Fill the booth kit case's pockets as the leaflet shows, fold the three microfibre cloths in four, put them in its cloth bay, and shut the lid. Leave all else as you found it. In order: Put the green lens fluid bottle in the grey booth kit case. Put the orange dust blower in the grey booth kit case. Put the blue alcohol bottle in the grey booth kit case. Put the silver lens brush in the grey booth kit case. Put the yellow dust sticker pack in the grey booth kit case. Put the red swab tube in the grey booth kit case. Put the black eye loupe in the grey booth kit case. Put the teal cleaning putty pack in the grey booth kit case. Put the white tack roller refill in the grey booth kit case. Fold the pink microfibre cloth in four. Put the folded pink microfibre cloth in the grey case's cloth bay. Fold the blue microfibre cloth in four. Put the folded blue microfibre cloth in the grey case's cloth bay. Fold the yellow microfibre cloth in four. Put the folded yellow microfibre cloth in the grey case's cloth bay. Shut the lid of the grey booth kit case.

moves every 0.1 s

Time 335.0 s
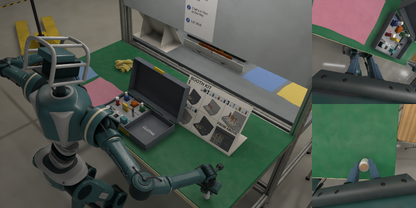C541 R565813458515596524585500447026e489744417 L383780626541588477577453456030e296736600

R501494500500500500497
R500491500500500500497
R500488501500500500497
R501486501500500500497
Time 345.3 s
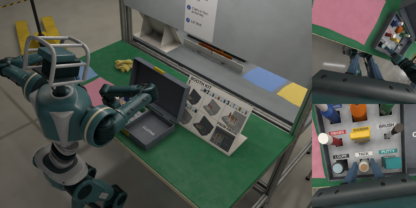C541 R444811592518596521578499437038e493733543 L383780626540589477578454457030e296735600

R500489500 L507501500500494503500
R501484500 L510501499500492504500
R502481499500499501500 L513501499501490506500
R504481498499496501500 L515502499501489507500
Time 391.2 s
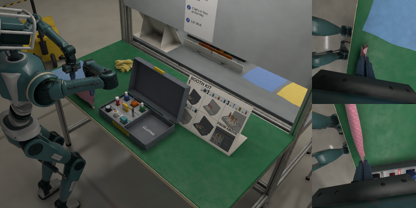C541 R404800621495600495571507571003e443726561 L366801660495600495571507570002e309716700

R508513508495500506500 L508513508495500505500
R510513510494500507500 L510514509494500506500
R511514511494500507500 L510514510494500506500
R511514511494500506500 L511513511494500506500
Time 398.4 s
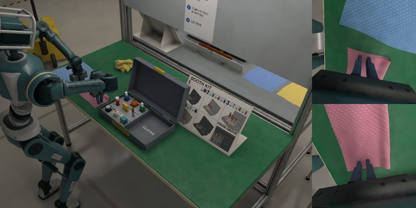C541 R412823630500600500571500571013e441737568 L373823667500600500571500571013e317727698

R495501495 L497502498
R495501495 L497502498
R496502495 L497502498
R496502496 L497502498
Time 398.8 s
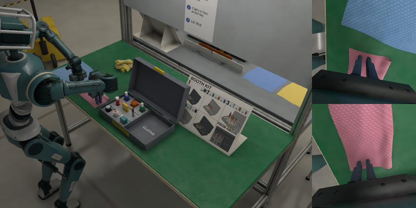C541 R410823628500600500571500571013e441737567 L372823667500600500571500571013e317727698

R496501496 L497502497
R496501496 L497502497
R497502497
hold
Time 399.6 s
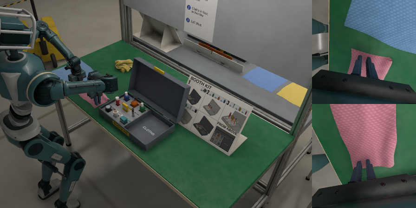C541 R409822627500600500571500571013e442737567 L371822666500600500571500571013e317726698

R503487501e501491498 L497487501
R505484503500502500500e501487499 L494484500500502500500
R507483504500505500505e501489498 L492484499500504500505
R508486506499509500500 L494486498501509500500
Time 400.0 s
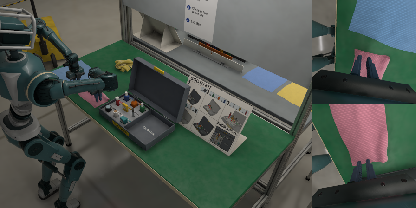C541 R411815628500600500574500567018e442733566 L369816666500600500574500568018e313723699

R509489507499512500509 L496489496501513500507
R508493508499516500500 L499492494501516501500
R507495508499518500504 L501495493501518501504e506493497
R507496508499519500500 L502496492501519500500
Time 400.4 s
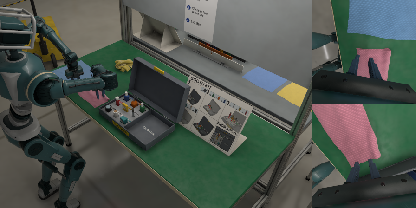C541 R415812631500600498588501548027e442732567 L368813663500600502588499548027e314720699

R507496509499519500505 L502496492502519500505
R507495509499519500500 L503495492502519500500
R506495509499519500505 L503495492501519501505
R507496508499519499500 L502496492501519501500
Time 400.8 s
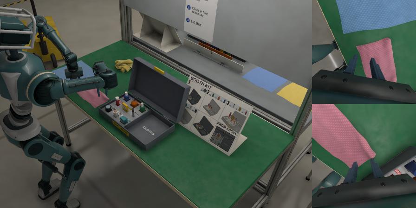C541 R417810635499600497598501522037e441732569 L369811660500600504598499522037e317718697

R507496509499519499505 L502496492501519500505
R507496509499519500500 L503495492501519500500
R506495509499518500505 L503495493502518500505
R507496508499518500500 L503496493502518500500e507493495
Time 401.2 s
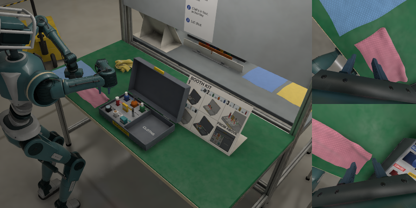C541 R420809638499600496600501495047e440731572 L370809656501600506600499495047e319717696

R507496508499519500504 L502496492501519500504
R507496509499519500500 L502496492501519501500
R506496509499519500505 L503495492501519501505
R506496508500518500500 L505496491501518501500
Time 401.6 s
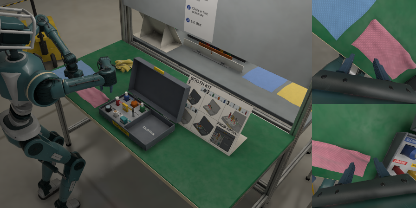C541 R423807642498600495595501468056e439731574 L372807653503600507595500468056e322715694

R505497506500517500500 L507497488501517501500
R503499504500515500500e499498502 L512499485501515501500
R502501503500514501500e499498502 L516500482501514501500
R500502501501513501500 L519502479500512502500
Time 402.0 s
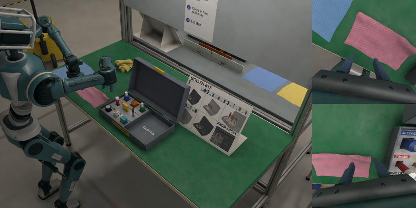C541 R424807644496600496585502448056e439731575 L377807646503600508585502448056e328715690

R499503500502512501500 L521503477500511502500
R499503499502511502500 L523503476500511502500
R499503499501511502500 L523503476500511502500
R499504500501510501500 L523504477500511502500e525506477
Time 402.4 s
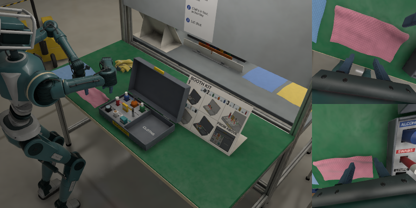C541 R424808644494600500575505434056e440732573 L386808636500600508576505435056e339718683

R498505500501508501500 L522505479501509502500
R498507498501506501500 L521507482501506501500
R497508497501504501500 L520509485500504501500
R497510497 L520510487
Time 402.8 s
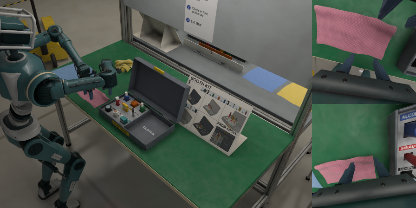C541 R423811643492600502570507429056e440733572 L395811629499600509570507429056e348722674

R496511496 L519511488
R496510497 L518511490
R497508498 L515510492
R498506498 L511507494
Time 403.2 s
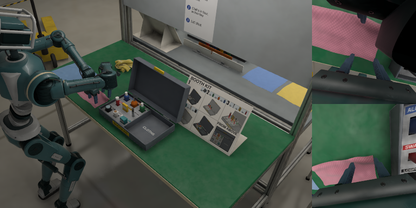C541 R421815642492600502570507429056e440735572 L402815625499600508570507429056e353727668

R499504498 L506504496
L503501498
hold
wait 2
R500505499499501499500 L500505498499500499500
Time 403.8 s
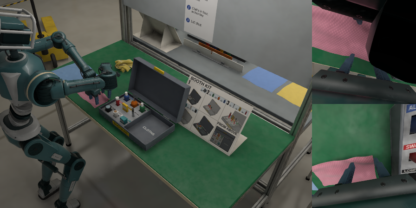C541 R421815641492600502570507429056e440735571 L403816624499600508570507429056e354728666

R500510497 L500511496499501499500
R500513496498501499500 L500514495499501499500
R501512496499501499500 L501512495499501499500
R500509498499501499500 L500508497
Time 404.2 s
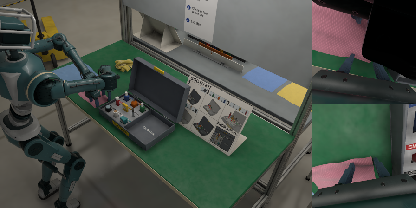C541 R421820640494600500569504428056e440737572 L403821623501600507569505428056e354731665

R500506499 L500505499
R500504500 L500504500
R500504500 L500504500
R500504500 L500504500
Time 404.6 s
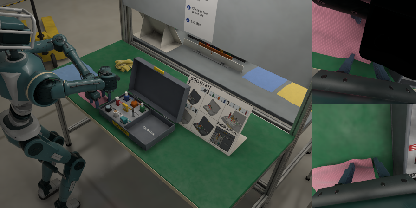C541 R421822640494600499569503427056e440738573 L403822622501600507569504428056e354733665

R500503500 L500503500
L500503500
R500502500
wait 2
R500502501500500500495 L499503501501500500495
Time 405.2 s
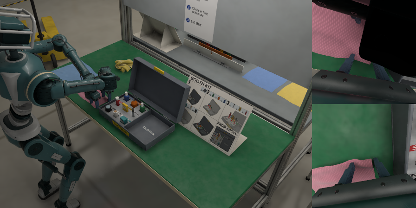C541 R421823640495600499569503427056e439739573 L403823622501600506569504428056e354733665

R499502501 L498503502
R497502503501500501494 L497503503501500501493
R496501504501499501494 L496503504
R495501505501499501494 L496503505500500501494
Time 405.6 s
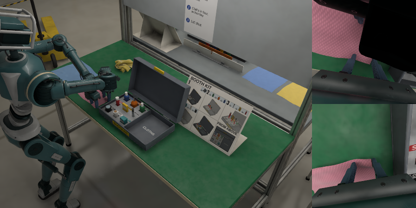C541 R421823640495600499568502427046e439739573 L403823622502600506569503427046e354733665

R496502504501500501494 L495503505
R496502504501500501494 L496503505501500501494
R496502503501500501494 L496503505
R496502504500499501494 L496503504501500501494
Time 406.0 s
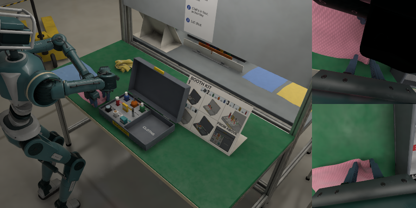C541 R421823641496600499568503427035e439739574 L402823623502600506569503427035e353733667

R495502504500499501494 L496503505
R496502504500500501494 L496503504501500501494
R496502503501500501494 L496503505
R497502502501500501494 L497503504500500501495
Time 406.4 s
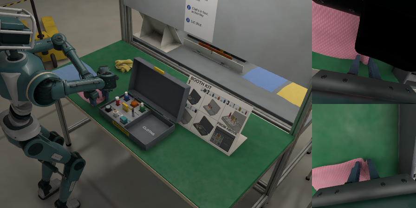C541 R419823642495600499569503427024e438739576 L401823624502600506569503428024e353732667

R497502502500500501494 L497503504
R497502502500500501494 L497503503500500500495
R498502502500500500494 L497503504501500500500
R498502502500500500495 L497503504501500501495
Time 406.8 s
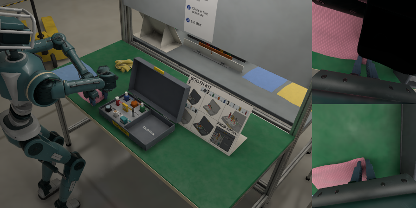C541 R418823643495600500569504427012e438739576 L401823625502600506569503428015e352732668

R498502502499500500496 L497503504
R498502502 L496503504500500500496
R498502502500500500497 L496503504500500500500
R497502502500500500497 L497504503500500501497
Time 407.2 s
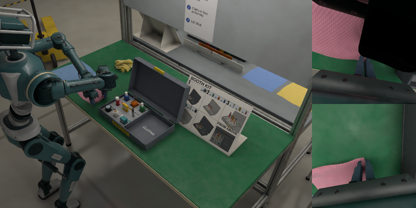C541 R418823644495600500569503427010e438739577 L400823626502600507569503427005e352731669

R497502502500500501497 L497504503
hold
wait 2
L497504502500500501504
hold
